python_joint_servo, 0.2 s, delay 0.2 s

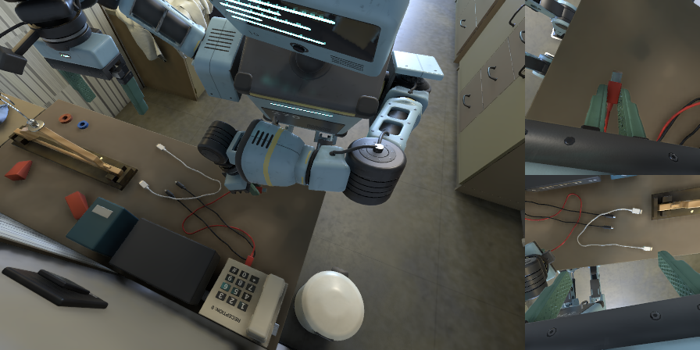R joints 19 133 48 94 -45 107 -145, 418 -332 349, 0 0 -100, 0 -100 0, 110. L joints 139 -10 -96 88 -70 102 16, 381 -71 63, -6 34 -94, 99 17 0, 15. Torso joints 283. Base. Camera 675 51 669, -49 -16 -86, -30 95 -1
right.servo_j([0.327, 2.322, 0.834, 1.632, -0.786, 1.869, -2.529])
right.gripper.move(0.110)
left.servo_j([2.418, -0.175, -1.674, 1.536, -1.228, 1.780, 0.288])
left.gripper.move(0.015)
torso.move(0.283)
base.move(0.000, 0.000, 0.000)

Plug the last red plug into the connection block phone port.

right.servo_j([0.325, 2.321, 0.833, 1.635, -0.787, 1.865, -2.528])
left.servo_j([2.369, -0.188, -1.605, 1.513, -1.386, 1.869, -0.029])
left.gripper.move(0.000)
torso.move(0.285)
